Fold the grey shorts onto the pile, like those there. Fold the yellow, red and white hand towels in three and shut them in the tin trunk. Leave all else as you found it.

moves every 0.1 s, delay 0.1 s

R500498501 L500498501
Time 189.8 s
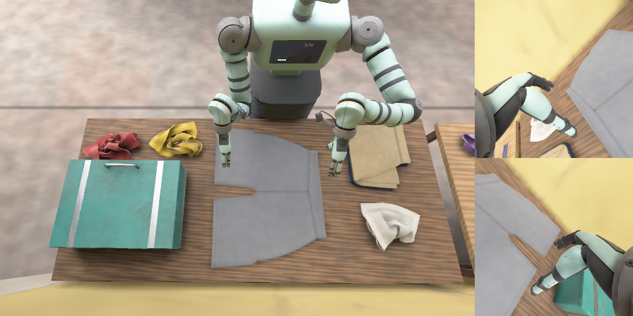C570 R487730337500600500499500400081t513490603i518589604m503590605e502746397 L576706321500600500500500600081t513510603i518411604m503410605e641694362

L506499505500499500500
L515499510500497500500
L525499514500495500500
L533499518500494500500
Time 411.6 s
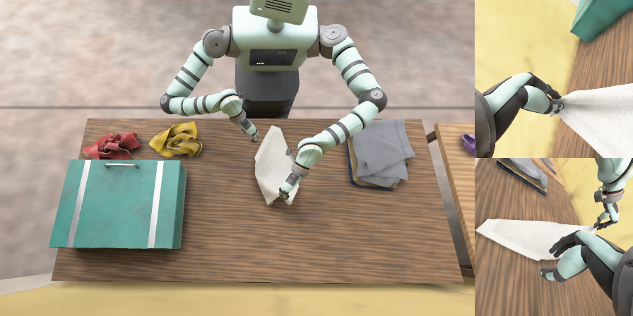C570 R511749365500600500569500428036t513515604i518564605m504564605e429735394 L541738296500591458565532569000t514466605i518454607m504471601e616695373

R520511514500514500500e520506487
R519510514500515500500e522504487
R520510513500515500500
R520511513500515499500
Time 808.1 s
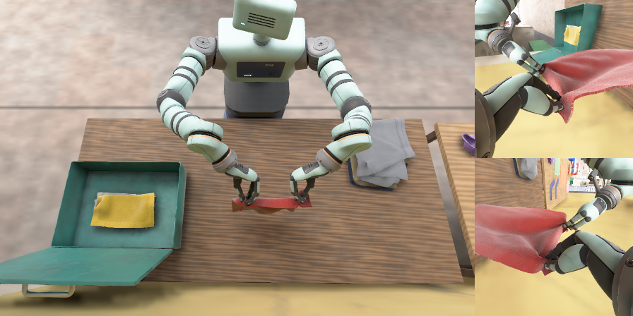C570 R503669282500571429600500500000t512531605i518543606m502542606e445676360 L539669282500571429600500499000t513468605i519454607m504469601e593683357

hold
hold
hold
hold
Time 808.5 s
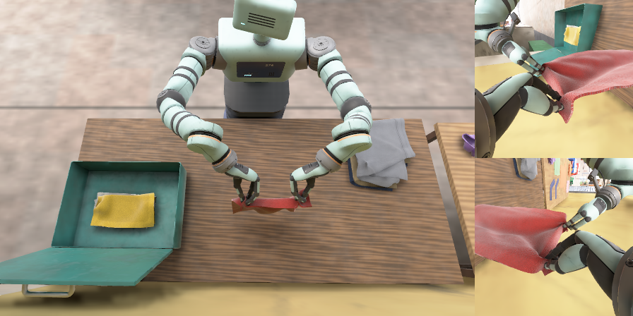C570 R503669282500571429600500500000t512531605i518543606m502542606e445676360 L539669282500571429600500499000t513468605i519454607m504469601e593683357

hold
hold
hold
hold
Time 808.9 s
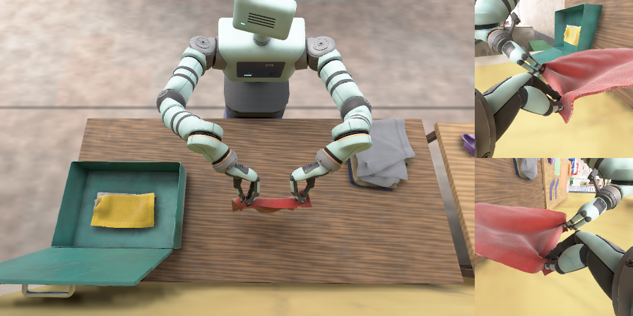C570 R503669282500571429600500500000t512531605i518543606m502542606e445676360 L539669282500571429600500499000t513468605i519454607m504469601e593683357

hold
hold
hold
hold
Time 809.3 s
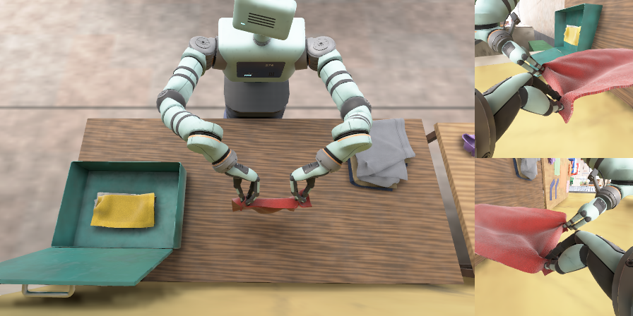C570 R503669282500571429600500500000t512531605i518543606m502542606e445676360 L539669282500571429600500499000t513468605i519454607m504469601e593683357

hold
hold
hold
R500504503502500500500 L500504503501500500500
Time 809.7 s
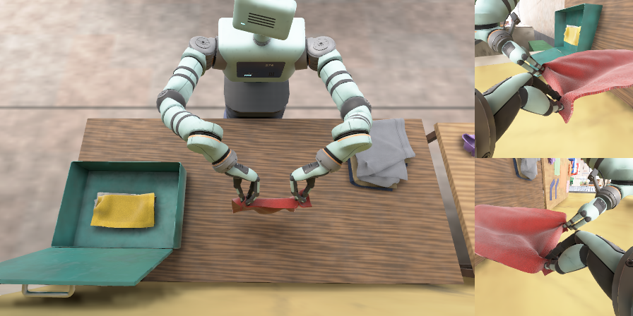C570 R503669282500571429600500500000t512531605i518543606m502542606e445676360 L539669282500571429600500499000t513468605i519454607m504469601e593683357

R500511505503500500500 L501511504503500500500
R500516507504501500500 L502517505504500500500
R499519508505501500500 L501520507505500500500
R499520510506500500500 L500521509506500500500
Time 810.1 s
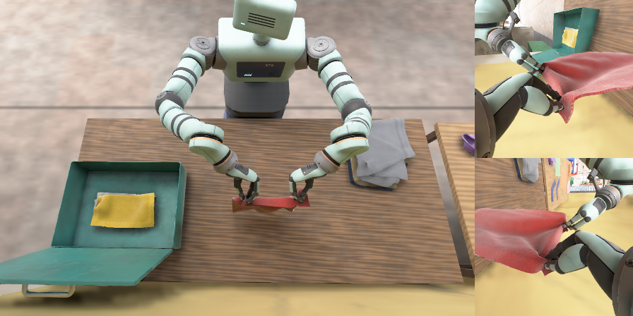C570 R503677284499575434600500499000t512531605i518543606m502542606e442680360 L540677284499574433600500499000t513468605i519454607m504469601e596688357

R500520512506499500500 L500520511507500500500
R500519513506500500500 L501519514507500500500
R500519514506500500500e491507501 L501518515506500500500
R500517516506500500500 L500517516505500500500
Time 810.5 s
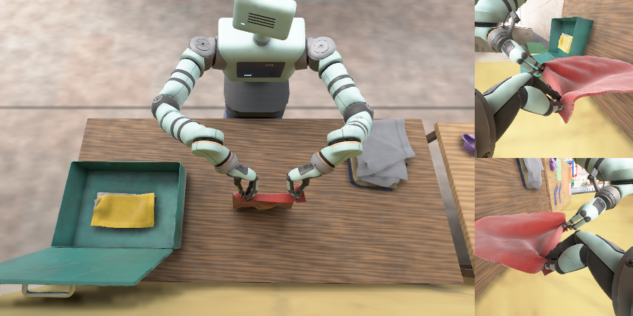C570 R503686289499581441600500499000t512531605i518543606m502542606e437684360 L540686289500580441600500499000t513468605i519454607m504469601e600693357

R499516517505500500500 L500517517505500500500
R500516518505500500500 L500516517505500499500
R500515519505500500500 L500515518505501500500
R500514519505500500500 L500514519505501500500
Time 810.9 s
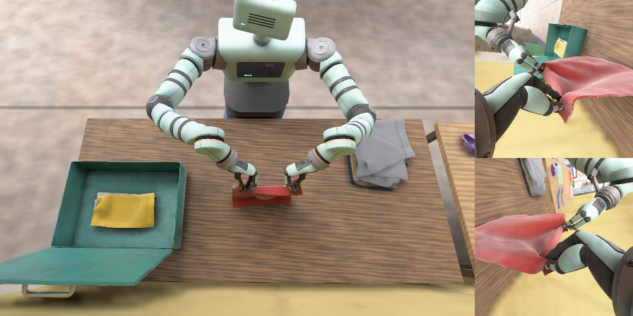C570 R503693296499584446600500499000t512532605i518543606m502542606e433686362 L540693295500584446600500499000t513468605i519454607m504469601e604697358

R500515519505500500500 L500514520505500500500
R500515519505500500500 L500515519505500500500
R499514519505499500500 L501515519505500500500
R500515519505499500500 L500515519505500500500
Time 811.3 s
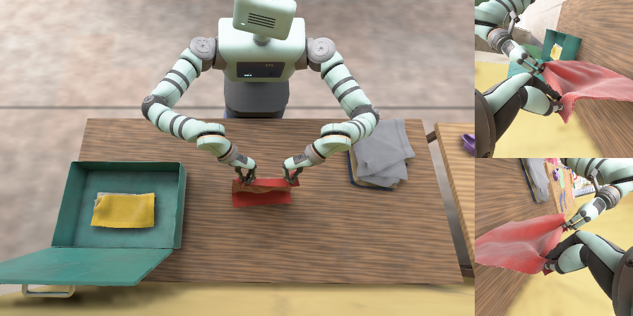C570 R503701305500588453600500499000t512532605i518543606m502542606e427690364 L540701305500588453600500499000t513467605i519454607m504469601e610702360

R500515518504500500500 L500515518504500500500e505512503
R500515518504500500500 L500515518504501500500
R500515518504500500500 L500515518505501500500
R500516518505500500500 L500515518505500499500
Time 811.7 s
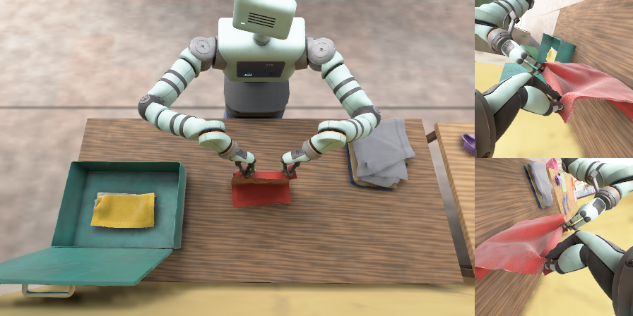C570 R503709313500591458600500499000t512532605i518543606m502542606e422693366 L540709313499591458600500499000t513467605i519454607m504469601e614706363

R500515518505500500500 L500515518504500499500
R499515518504500500500 L500515518504500500500
R500515519504500500500 L500515518504500500500
R500515519504500500500 L500515519504500500500
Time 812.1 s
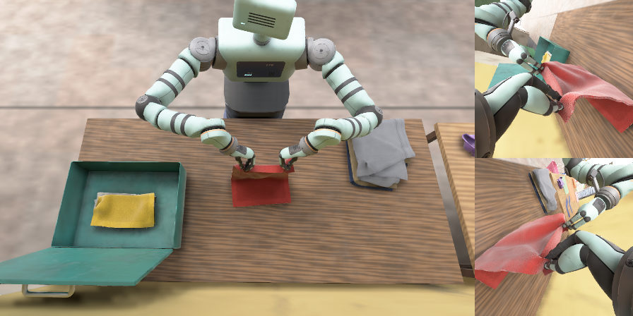C570 R503717321500593464600500499000t512532605i518543606m502542606e419695368 L540716320500593464600500499000t513467605i519454607m504469601e618710365

R500514519504500500500 L500515519504500500500
R500514519505500500500 L500514519505500500500
R500514519505500500500 L501514519505500500500
R500514520505500500500 L501514519505500500500
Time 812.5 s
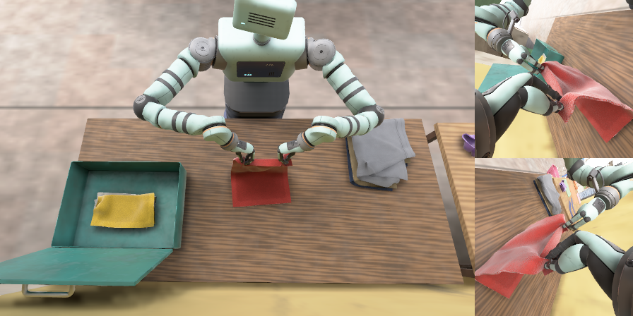C570 R503723329500595470600500499000t512532605i518543606m502542606e416698369 L540724328500595470600500500000t513467605i519454607m504469601e622713368

R500513520505500500500 L500513520505501500500
R500513520505499500500 L500513520504501500500
R500513521505499500500 L500513520504500500500
R500512520504500500500 L500512520505500500500e503510505
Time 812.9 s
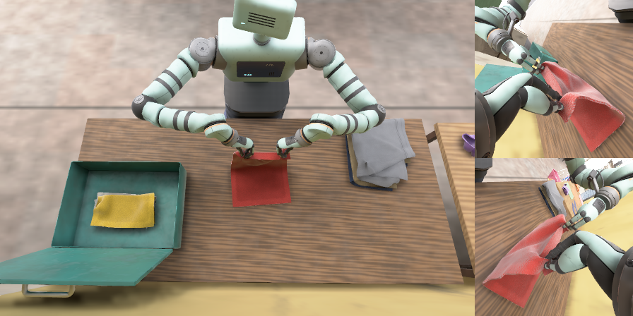C570 R504730338500597477600500499000t512532605i518543606m502542606e414700371 L540730337500597476600500499000t513467604i519454607m504469601e625716371

R499512520504500500500 L500512521505500500500
R499513520505500500500 L500513520505500500500
R500514520505500500500 L500514520505500500500
R500514520504500500500 L500513520504500499500
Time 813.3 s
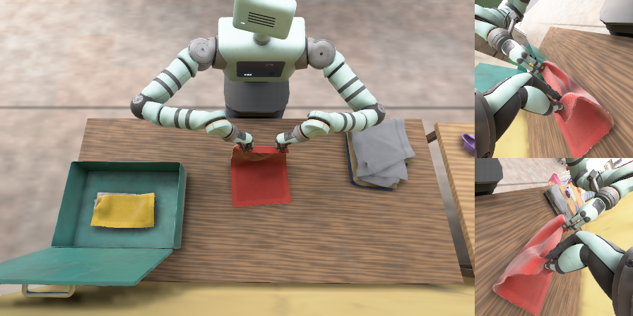C570 R503737346500599484600500499000t512532605i518543606m502542606e411703373 L540737346500599483600500499000t513467604i519454607m504469601e627720374

R500513520504500500500 L500513520504500499500
R500513520504500500500 L500514520504501500500
R500513519503500500500 L500514519504501500500
R500513519503500500500 L500513518503500500500
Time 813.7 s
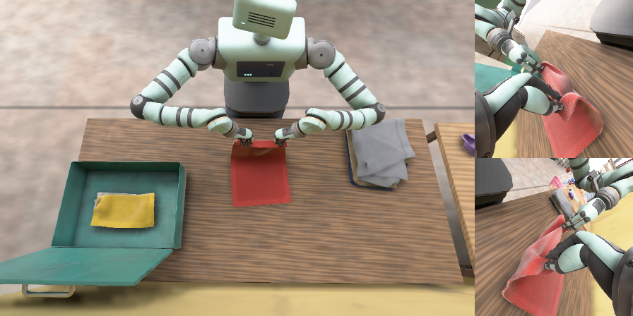C570 R504743355500599489600500499000t512532605i518543606m502542606e410706375 L540743354500599489600500499000t513467604i519454607m504469601e629723377

R500511517503500500500 L500511517503500500500
R500509514503500500500 L500508514503500500500
R500506510 L500506510
R500503506501500500500 L500503506501500500500
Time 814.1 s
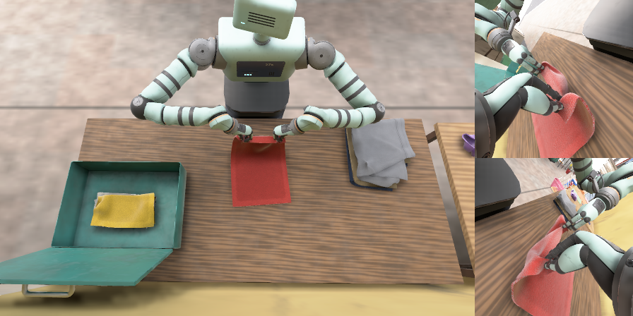C570 R504748361500600492600500499000t512532605i518543606m502542606e409708376 L540748360500600492600500499000t513467604i519454607m504469601e630726379

hold
hold
hold
hold
R498501504502499500500 L499501506
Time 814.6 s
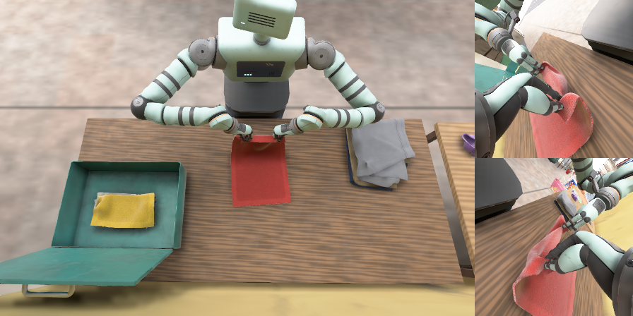C570 R504748361500600493600500499000t512532605i518543606m502542606e409709376 L540748361500600493600500499000t513467604i519454607m504469601e630726379

R497504507503498501500 L497504512500499500500e498508502
R496507508504498501500 L495507516501498500500
R495509508505498500500 L495508516501498500500
R495509506505497500500 L496509513500497500500
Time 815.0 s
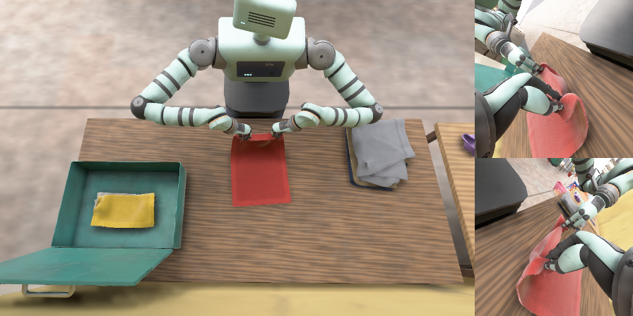C570 R502752364500600499600500502000t512532605i518543606m502542606e408710377 L539752366500600494600500502000t513467604i519454607m504469601e630729380

R497509505505497500500 L497510509500497500500
R499510502503498500500 L498510505
R499510499 L499509501500499500500
R500510495499499501500 L500509496498499500500
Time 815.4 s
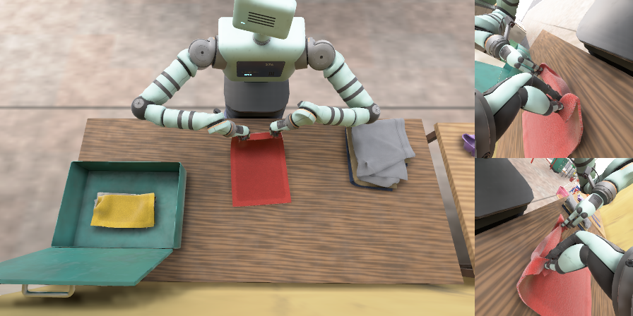C570 R501756365500600504600500505000t512532605i518543606m502542606e408714378 L538757368500600494600500505000t513467604i519454607m504469601e630733382

R500510492498499500500 L501510492
R501510488498500500500 L501511488498500499500
R501510486497500500500 L501510486497500499500
R501510485497500500500 L501509485497500500500
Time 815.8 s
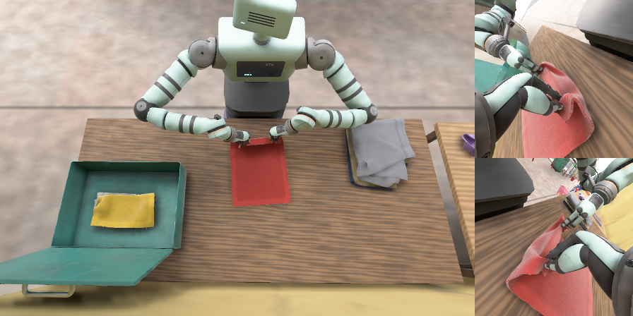C570 R501761360499600502600500506000t512532605i518543606m502542606e409716377 L538761364501600491600500505000t513467604i519454607m504469601e629735383

R501509486497500500500 L501509486496500500500
R501508487496500500500 L501509487496500500500
R501508487495500500500 L501508487496500500500e496511504
R501508487495501499500 L501508488495500499500
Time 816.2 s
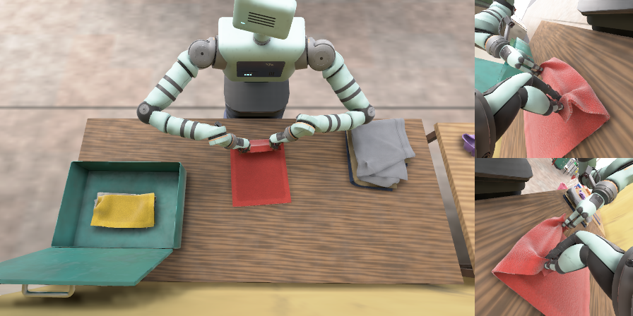C570 R502766353499600496600501506000t512532605i518543606m502542606e411720376 L538766356501599486600500505000t513467604i519454607m504469601e628740385

R500508488496501499500 L501508488495500499500
R500508488496500500500 L501508487495500500500
R501507487495500500500 L501507487495500500500
R501506487494500500500 L501506487495500499500
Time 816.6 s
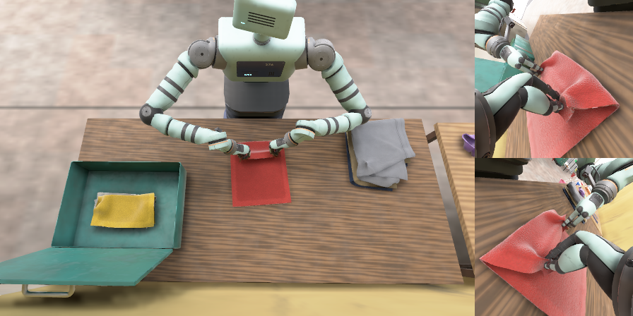C570 R502770347500599490600500505000t512532605i518543606m502542606e412724376 L539770350501598478600500505000t513467604i519454607m504469601e627743386

R501505487494500500500 L501506487494500499500
R501505488494500499500 L501505488494500500500
R500504488494500499500 L501504489494500500500
R500502491495500500500 L500502491495500500500
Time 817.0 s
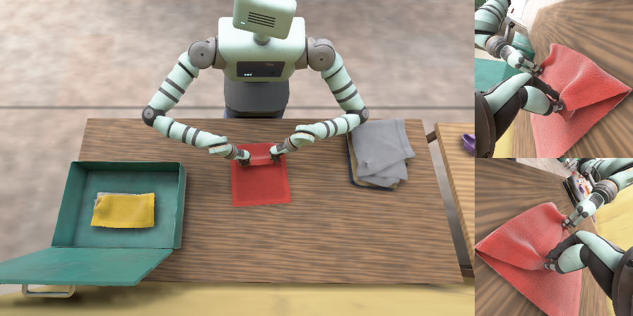C570 R502773340501598481600500506000t512532605i518543606m502542606e413726376 L539773344502595470600500505000t513467604i519454607m504469601e625745387

R500501494497500500500 L500501493497500500500
R500500497498500500500
L501499500499500499500
L500498501
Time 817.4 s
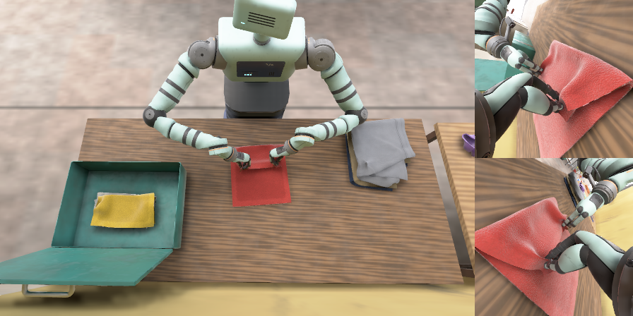C570 R502774338501598478600500506000t512532605i518543606m502542606e414727376 L539774342502595468600500505000t513467604i519454607m504469601e625746387

hold
R500499501 Lt501481491i497514494m499492501
Lt496514500i498492501
Lt494526501m500491501
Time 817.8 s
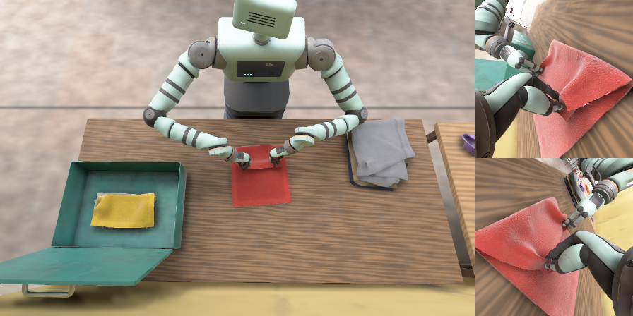C570 R502774338501598478600500506000t512532605i518543606m502542606e414727376 L539774342502595467600499505000t512467604i516451607m504465601e625746387

Lt494529502i501492501m500489503
Lt494525500i501492500m500488504
Lt496517498i501492500m500488504
Li501492500m500487503
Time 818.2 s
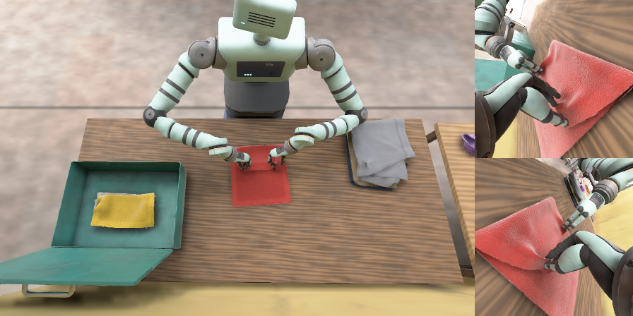C570 R502774338501598478600500506000t512532605i518543606m502542606e414727376 L539774342502595467600499505034t506495606i517443608m504454604e625746387

Lt499506499i500495499m500488502
Lm500488501
Li500500499m500487501
Li500503499m500487500
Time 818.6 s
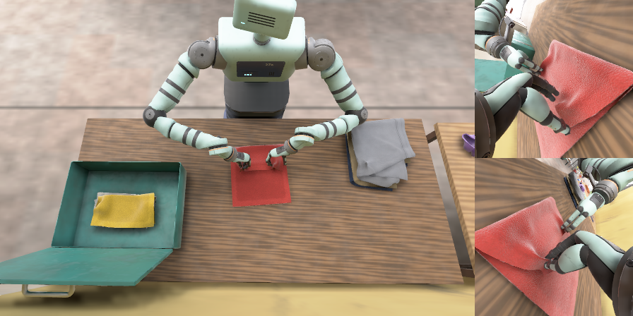C570 R502774338501598478600500506000t512532605i518543606m502542606e414727376 L539774342502595467600499505054t504503604i518437607m504437607e625746387

Li500503499m500487500
Lm500487499
Rt502521491i499489495m501500498 Lm500488498
Rt497488500i500508501m501509500
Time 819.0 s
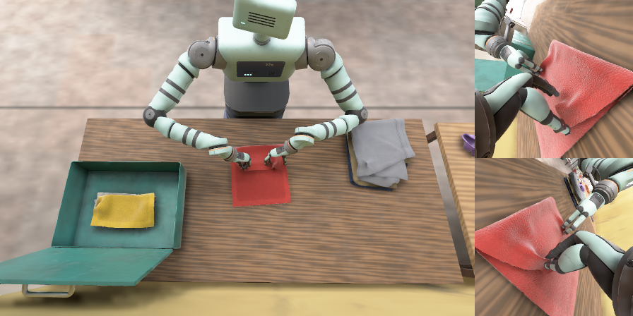C570 R502774338501598478600500506000t512532605i518543606m502543606e414727376 L539774342502595467600499505060t504503604i518440606m504421606e625746387

Rt494476501
Rt494471500i499508501m501511501
Rt495474498i500508500m501512501
Rt497483498i500508500m500512501
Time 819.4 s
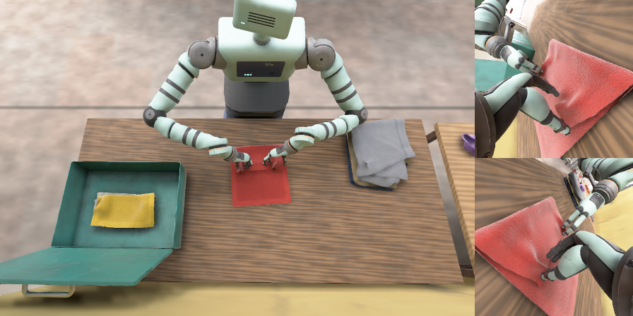C570 R502774338501598478600500506035t506506605i517552606m504555606e414727376 L539774342502595467600499505062t504503604i518440606m504417605e625746387

Ri500508500m500513501
Ri500506499m500513500
Ri500503499m500513500
Rm500513499
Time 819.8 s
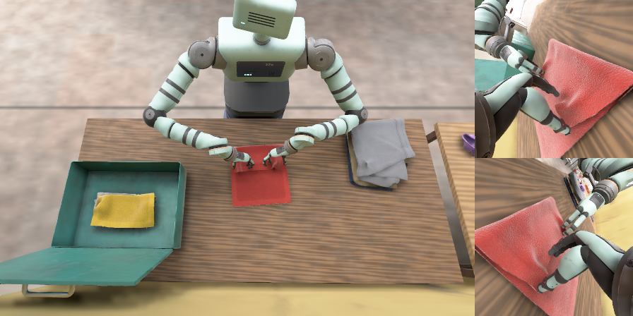C570 R502774338501598478600500506056t504496604i518560605m504571607e414727376 L539774342502595467600499505062t504503604i518440606m504417605e625746387

Rm500512499
hold
Rm500505499
R500497501 L500497501
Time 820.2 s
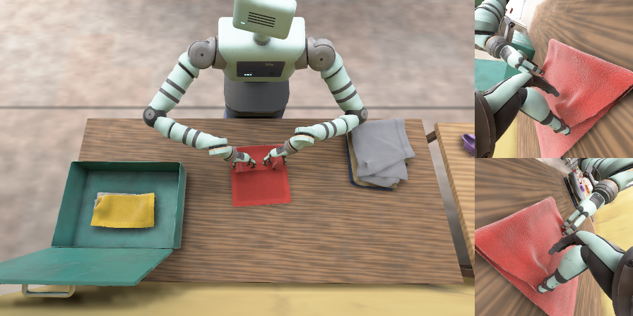C570 R502774338501598478600500506062t504496604i518560605m503582606e414727376 L539774342502595467600499505062t504503604i518440606m504417605e625746387

R500490501 L500490501
R500483501 L500483500500499501500
R500481499501500500500 L501481498504499501500
R499483495502500500500 L501482495508500501500
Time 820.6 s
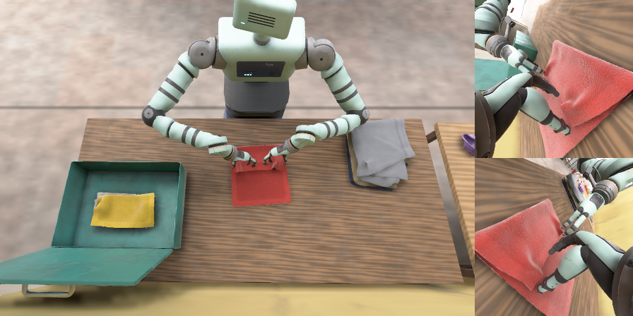C570 R502769338501598478600500506063t504496604i518560605m503583605e413725376 L539769341502595468600500506062t504503604i518440606m504417605e625744386

R498484489503500500500 L502485489510500501500
R497486486503500500500 L503487486510500501500
R498491491502500500500 L502491491506500501500
L501496498
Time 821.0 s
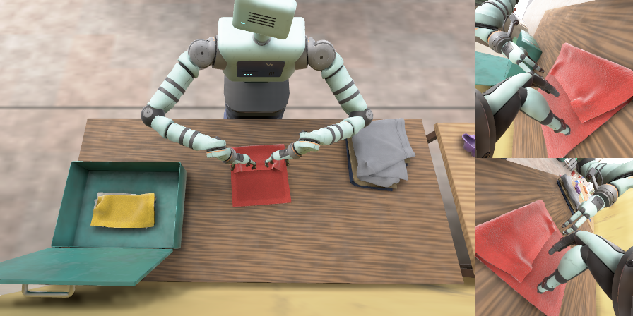C570 R501763333501598482600500506063t504496604i518560605m503583605e414720373 L540764337501598482600501506062t504503604i518440606m504417605e624737380

L500498501500500500500
hold
Rt508501500i500508500m500497500 Lt508500500i500492500m500503500
R499502503502500500500t508506500m500492500 L499502503502500500500t508494500m500509500
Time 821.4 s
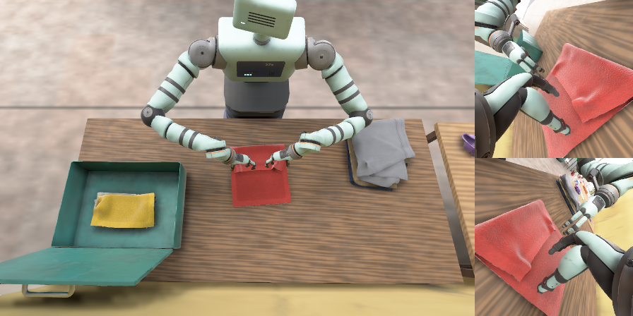C570 R501763333501598482600500506063t506497604i518561605m503583605e415720373 L540763337500598482600501506063t506503604i518439606m504417605e624736379

R498505506504500500500t507510500i500506500m500488500 L499505505504500500500t507490500m500512500
R497507508506500500500t503511500m500488500 L498507506506500500500t503489500m500512500e495507500
R496509508507501500500t501503501i500498500m500499500 L497509506507500500500t501498500i500501499m500501500
R497511507508501501500t501514500i500491499m500497500 L497511506508500500500t501487500i500509499m500503500
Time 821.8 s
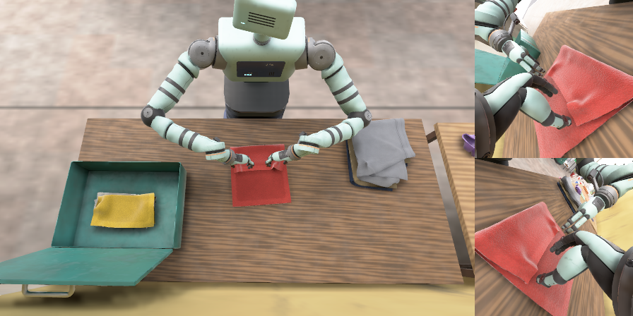C570 R500767336501600491600500505050t512507605i518567605m504571605e414721374 L539767339500600491600500506050t512493604i518433605m504430605e623738379

R498512505508500501500t500504500i500501500m500497500 L498511504507500500500t500496500i500499500m500503500
R499512503505500500500t501510499i500495499m500495499 L499512502505500500500t501490500i500504500
R500512502503500500500t500498500i500505501m500497500 L500512502503500500500t500501500i500495500
R500512502i500504500 L500512502
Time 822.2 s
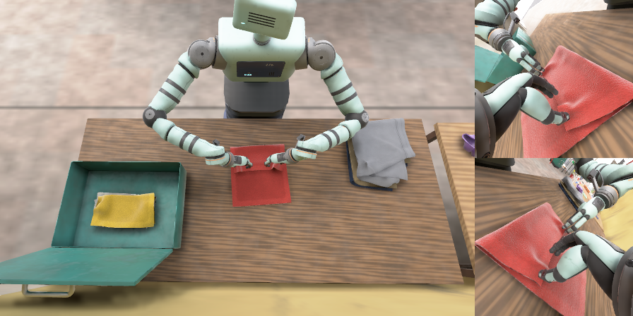C570 R500772337500600499600500505039t513514605i518563605m504568605e415723374 L539772340500600499600500506040t513486605i518436605m504432605e621740379

R500511501 L500511501
R500508501i500502500 L500508501500500500500
R500506501 L500505501
L500503501
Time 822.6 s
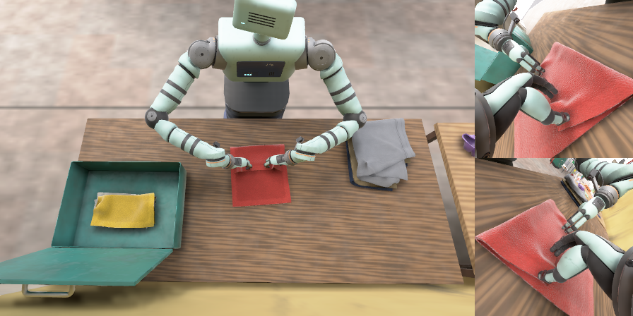C570 R500777338500600500600500505044t513511605i518568605m504568605e416727374 L539777340500600500600500506044t513489605i518432605m504432605e621743381

hold
hold
hold
R497499500 L503498501
R494499500 L505498501
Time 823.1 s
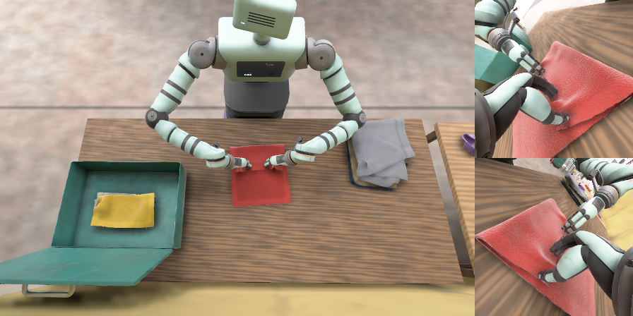C570 R499778337500600500600500505044t513511605i518568606m504568605e416727375 L539778340500600500600500506044t513489605i518432605m504432605e621743381

R492499500 L507499501
R491499500 L509499501
R490499500 L510498501
R490499500 L510499501500501500500
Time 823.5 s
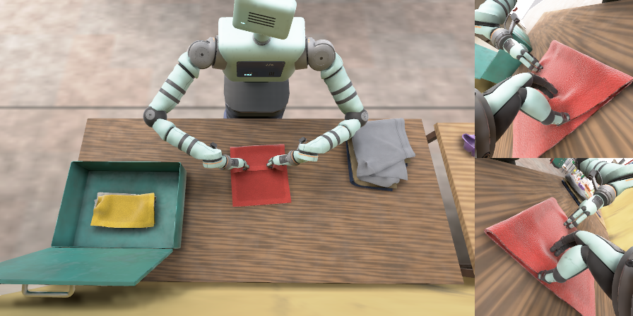C570 R496778337500600500600500505044t513511605i518568606m504568605e414727376 L542778340500600500600500506044t513489605i518432605m504432605e623742382

R490499500 L510499501
R489499501 L511499502
R489499501 L512499502
R489498500 L511498501
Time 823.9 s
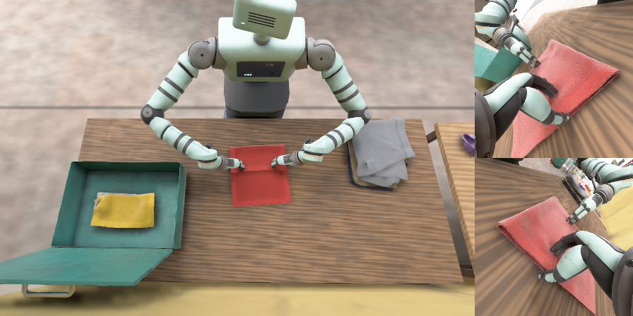C570 R491778337500600500600500505044t513511605i518568606m504568605e411726379 L548778340500600500600500505044t513489605i518432605m504432605e627741385

R489498500 L510498501
R491499500 L509499501
R494498500 L506498501
R496496500 L504496500
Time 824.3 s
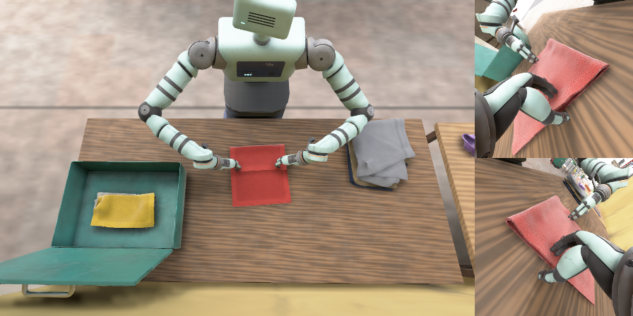C570 R487778337500600500600500505044t513511605i518568606m504568605e409725380 L551778340500600500600500505044t513489605i518432605m504432605e629740386

R497493500 L503493500
R498491499 L502490499
R499489499 L501489499
R499488499 L501488499
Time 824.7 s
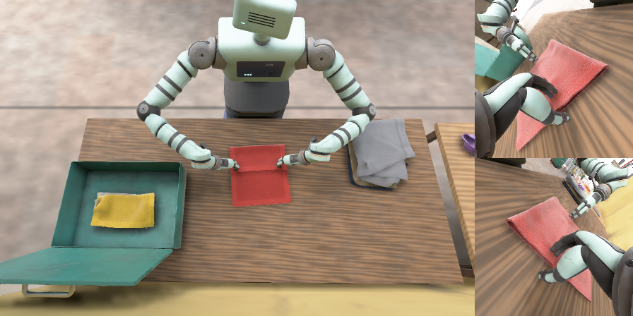C570 R486775336500600500600500505044t513511605i518568606m504568605e408723380 L552774340500600500600500505044t513489605i518432605m504432605e630738386

R500489499 L500489499
R500491499 L500491499
hold
hold
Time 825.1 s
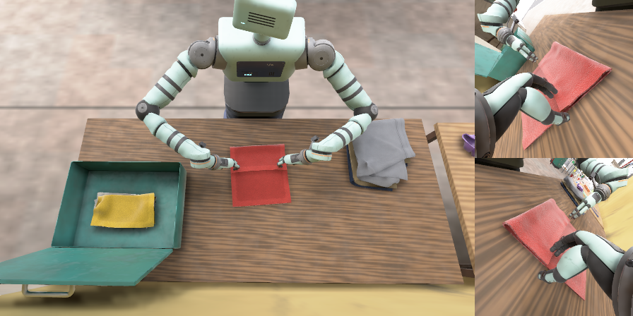C570 R486771335500600500600500505044t513511605i518568606m504568605e408722380 L553771339500600500600500505044t513489605i518432605m504432605e630736385

R500498501
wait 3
R502496494500499500500t500504500i500495500m500495500 L499496494t500499500i500502500m500502500
R505493486t500509498i500495499m500497499 L498493486t500491499i500506500m500503500
R507492480t500502500i500498500m500498500 L497492480500499501500t500498500i500502500m500502500
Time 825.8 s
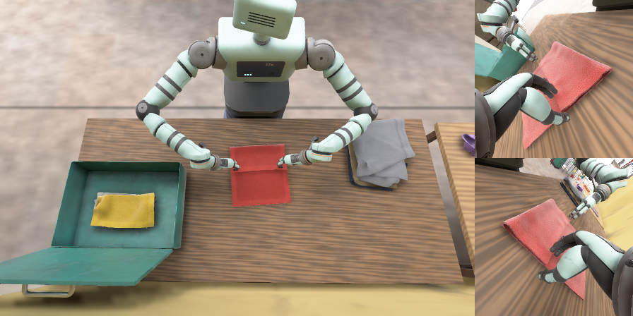C570 R486770333500600500600500506040t513513605i518566606m504566605e410721377 L552770337500600500600500505043t513488605i518433605m504433605e629735383

R508493477t500507499i500495499m500497499 L497493477t500494499i500504500m500503500
R509494476t501515497i500489498m500493499 L497494475t501483496i500511498m500507498
R509494476t500499500i500499500m500499500 L496494476t500497500i500502500m500501500
R509496477i500504501 L496496476t500504501i500498501
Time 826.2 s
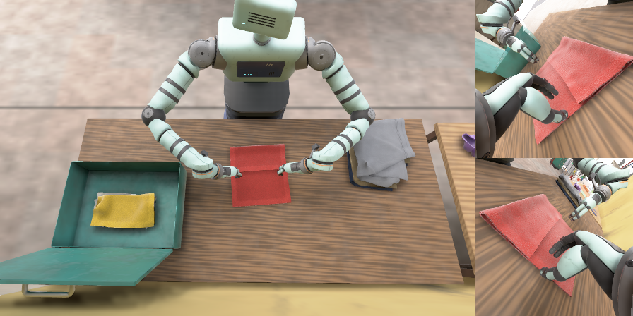C570 R490768322500600501600500506022t513524603i518557604m504561604e418721371 L551768326499600501600501505024t513476603i518442604m504439604e623734376

R509497477500499501500 L496497477499499500500m500498501
R509498477 L496498478i500497500
R509499478 L497499477
R509503478 L496502478
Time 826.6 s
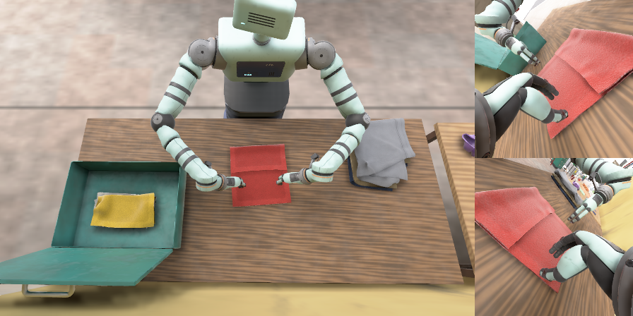C570 R494768312499600501600500507035t513516604i518563605m504563605e429721365 L549768315499600500600501506034t513484605i518437605m504437605e616733371

R509506478 L495506479
R508509480 L496509480
R507511483 L496510482
R506510487 L497509487
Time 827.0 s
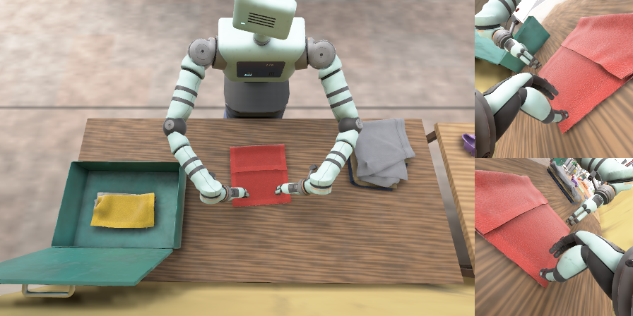C570 R497772302500600501600500507035t513516604i518563606m504563605e441722360 L547771306499600500600501506035t513484605i518437605m504437605e607733366

R505507491 L498507491
L499503496
R500499501
hold
